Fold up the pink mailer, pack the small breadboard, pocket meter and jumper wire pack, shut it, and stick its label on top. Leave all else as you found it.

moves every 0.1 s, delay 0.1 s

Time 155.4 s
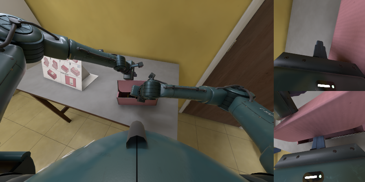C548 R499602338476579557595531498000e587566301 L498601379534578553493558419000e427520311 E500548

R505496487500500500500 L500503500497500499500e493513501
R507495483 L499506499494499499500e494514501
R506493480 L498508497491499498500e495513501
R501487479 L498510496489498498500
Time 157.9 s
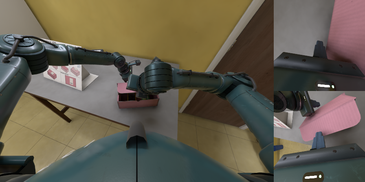C548 R498577326474578557595531501000e584556307 L495606373534589530502532405000e423529311 E500548

R500519511
R499519507
R500518506
R500516506
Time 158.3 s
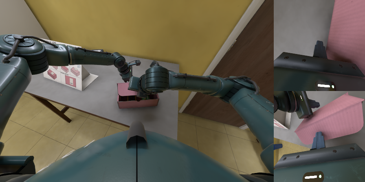C548 R498584331473578557595531504000e586559305 L495606373534589530502532405000e423529311 E500548

R500514508
R500512509 L500500500
R500509510
R500507509
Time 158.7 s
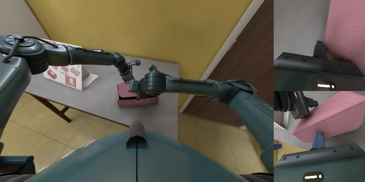C548 R498589334473578557595531504000e587562304 L495606373534589530502532405000e422529311 E500548

R500504507
hold
hold
hold
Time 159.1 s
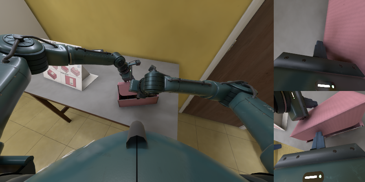C548 R497591335473578557595531504000e587562303 L495606373534589531502532405000e423529311 E500548

R500502501500495500500 L500501501502495500500
R501505501500491500500 L500500502504491500500
R501508500500493500500 L501500501506493501500
R501511499500497500500 L501500501508496501500
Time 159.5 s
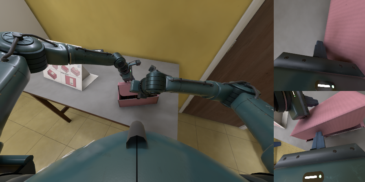C547 R498592335468578554595531511000e590562302 L494606374531588536508535407000e424526311 E500548

R500512498 L500501501510498501500e499496499
R500512497e503504498 L500500501511499501500
R500512497 L500500500511499501500
R500511498 L500500500511499501500
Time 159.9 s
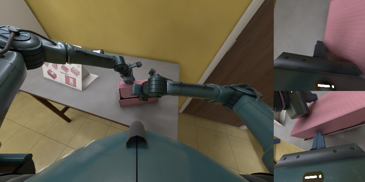C547 R498597334468578554594531512000e590564301 L495605374529583548509548413000e423523311 E500548

R501512497 L500500500511500501500
R501510497 L500500500511500501500
R500506497
hold
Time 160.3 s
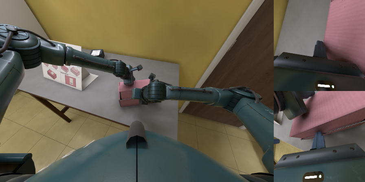C548 R498601332468578554594531512000e591566300 L495604374528576559508560420000e422524311 E500548

hold
R500500500
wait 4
R500501500
hold
hold
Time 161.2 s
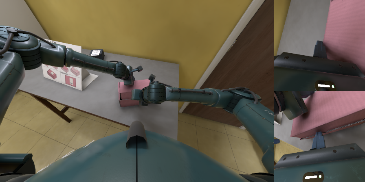C548 R498601332468578554594531512000e591566299 L495604374528575560508560420000e422524311 E500548

hold
R508497494
R518494488499499500500 L499501500502499500500
R531490484495498500500 L494501502506497501500
R540487485491496499500e541478480 L490501503510496501500
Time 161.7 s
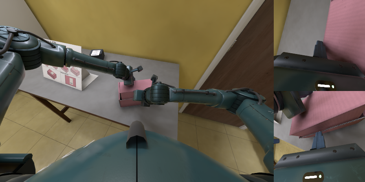C548 R503600329467579553594531513000e598564296 L494604374527575561509561421000e422525311 E500548

R545486490486494497500e543470478 L490502506513496501500
R545487495483493497500 L494500509515498502500
R538489498484494498500 L497500509515500502500
R529492499488495499500 L499499508514500502500
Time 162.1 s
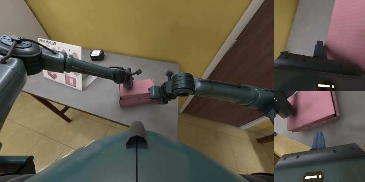C547 R521594325467588534594530514000e613554287 L492604376522563574510574434000e419531311 E500548

R515495500 L498499506512500501500
R505498501498499499500 L499499503511500501500
L499499502510500501500
L499500501509500501500
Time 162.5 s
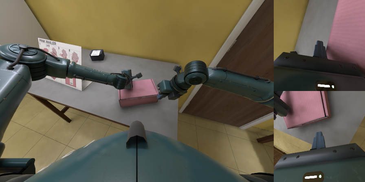C547 R527592325466591526594531515000e615552285 L492603378521552583509583446000e419536311 E500548

R500501500 L499500501506500501500
hold
hold
hold
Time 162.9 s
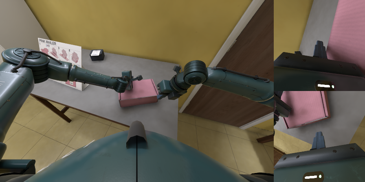C547 R527593325467591526594530515000e615552285 L492602378520547586507586450000e419537311 E500548

L499504501
L499506501
hold
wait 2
R515501511505497493529 L499489500501500499500
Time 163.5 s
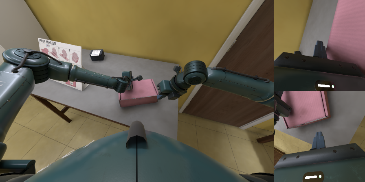C547 R527593325467591526594530515000e615552285 L492603378520548585507586450000e419537311 E500548

R532501523511493486500 L498475497498500499500
R545500532515489481500 L496471488487498498500e486476494
R550500536518488478500 L495480475473496497500e482482492
R554500540519487475500 L494489466464495497500e480498492
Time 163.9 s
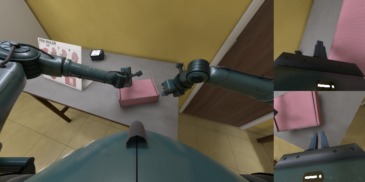C548 R541593335482591538596507529020e619549281 L490594374519559579510579439000e414529308 E500548

R555499541520487474500 L494495462461496497500e485503494
R556499542521486474500 L494499460459496497500
R557499542521486474500 L495497459459496497500
R558498543521486473500 L496495464464496497500
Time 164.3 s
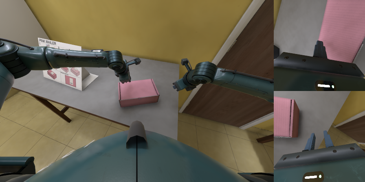C548 R564593352504578562583463542029e624547274 L488592358518591537517535408000e410529307 E500548

R556497543522486473500e510499481 L497496471471497497500
R555497543522486473500e508499484 L498498482482498498500
R555496542522486473500
R553496541522486474500
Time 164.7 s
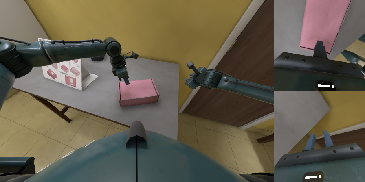C548 R587591370515552584552424538029e627547267 L486591348521598505521501402000e410530307 E500548

R550495539521486475500 L500500500
R543496533518487478500
R534497526515490482500
R521499516509493488500
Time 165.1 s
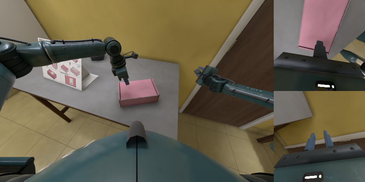C548 R607590385511522597516403520029e627552266 L486591348521598505521501402000e410530307 E500548

R508500507504497495500
R501500502
hold
hold
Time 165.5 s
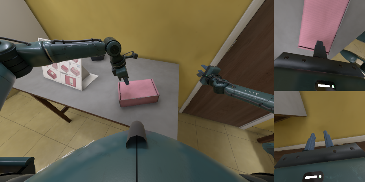C548 R611590388508515598508401515029e626553267 L486591348521598505521501402000e410530307 E500548

hold
B501502502
B505505507
L500500500499500500500 B509510515
L499501501 B514515522
